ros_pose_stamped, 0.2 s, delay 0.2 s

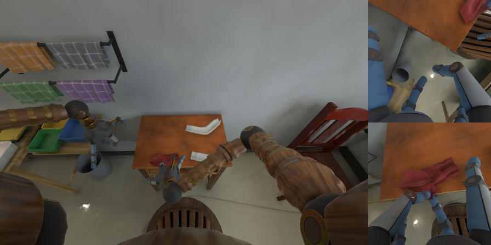R 376 107 2, 59 22 -77, -62 -49 -61, 0, tips 0 -10 179, 125 0 174, 0 9 180, -116 0 177. L 479 411 133, -2 -8 -100, -27 -96 8, 28, tips 0 24 179, 146 0 157, 0 -24 179, -144 0 160. Base. Head 0 54. Camera 100 -6 862, 58 0 -81, 0 -100 0
right_pose: {position: {x: 0.3755, y: 0.1069, z: 0.0023}, orientation: {x: -0.834, y: 0.439, z: -0.223, w: 0.251}}
right_gripper: {position: 0.0000}
right_thumb: {thumb_x: 0.0000, thumb_y: -0.0102, thumb_z: 0.1793}
right_index: {index_x: 0.1246, index_y: 0.0000, index_z: 0.1738}
right_middle: {middle_x: 0.0003, middle_y: 0.0092, middle_z: 0.1803}
right_ring: {ring_x: -0.1162, ring_y: -0.0001, ring_z: 0.1770}
left_pose: {position: {x: 0.4789, y: 0.4108, z: 0.1332}, orientation: {x: 0.990, y: -0.138, z: -0.004, w: 0.042}}
left_gripper: {position: 0.0281}
left_thumb: {thumb_x: 0.0000, thumb_y: 0.0239, thumb_z: 0.1788}
left_index: {index_x: 0.1463, index_y: 0.0000, index_z: 0.1574}
left_middle: {middle_x: 0.0000, middle_y: -0.0238, middle_z: 0.1787}
left_ring: {ring_x: -0.1436, ring_y: 0.0000, ring_z: 0.1598}
base: {forward: 0.0000, left: 0.0000, turn_left: 0.000}
head: {pan: -0.002, tilt: 0.951}

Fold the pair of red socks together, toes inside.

right_pose: {position: {x: 0.3735, y: 0.1073, z: 0.0120}, orientation: {x: -0.832, y: 0.436, z: -0.223, w: 0.260}}
right_thumb: {thumb_x: 0.0000, thumb_y: 0.0013, thumb_z: 0.1722}
right_index: {index_x: 0.1297, index_y: 0.0000, index_z: 0.1698}
right_middle: {middle_x: 0.0003, middle_y: -0.0096, middle_z: 0.1686}
right_ring: {ring_x: -0.1158, ring_y: -0.0001, ring_z: 0.1772}
left_pose: {position: {x: 0.4789, y: 0.4109, z: 0.1331}, orientation: {x: 0.990, y: -0.138, z: -0.004, w: 0.042}}
left_gripper: {position: 0.0283}
left_thumb: {thumb_x: 0.0000, thumb_y: 0.0241, thumb_z: 0.1791}
left_index: {index_x: 0.1458, index_y: 0.0000, index_z: 0.1570}
left_middle: {middle_x: 0.0000, middle_y: -0.0243, middle_z: 0.1788}
left_ring: {ring_x: -0.1465, ring_y: 0.0000, ring_z: 0.1571}
base: {forward: -0.0001, left: 0.0001, turn_left: 0.000}
